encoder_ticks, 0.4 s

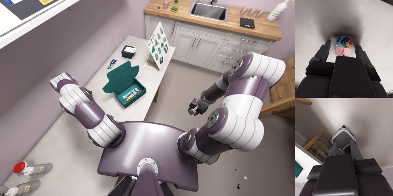R joints 19 13 43 114 0 8 14, 312 -273 139, 0 0 -100, -54 -84 0, 40. L joints 55 67 23 52 1 38 26, 349 598 20, 1 0 -100, 99 -15 1, 82. Torso joints 809. Base. Camera 6 11 846, 46 7 -88, 14 -99 0
2262,2200,2542,3350,2051,2143,2202,40,2673,2815,2310,2637,2054,2475,2341,82,809,0,0,2048

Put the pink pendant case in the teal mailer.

2261,2201,2542,3350,2049,2143,2205,40,2673,2826,2311,2630,2054,2465,2341,82,809,0,0,2048
